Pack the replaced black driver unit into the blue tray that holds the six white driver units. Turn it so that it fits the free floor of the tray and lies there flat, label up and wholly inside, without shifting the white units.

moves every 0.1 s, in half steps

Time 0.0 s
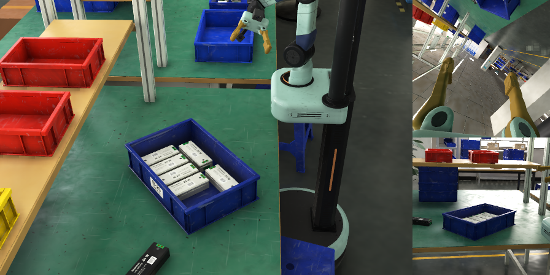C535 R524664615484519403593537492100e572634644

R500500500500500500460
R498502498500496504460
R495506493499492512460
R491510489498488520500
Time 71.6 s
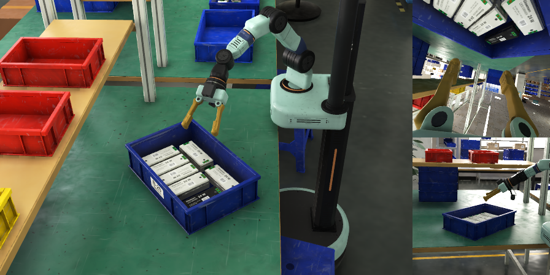C535 R483703557464558426590500456080e542650628

done
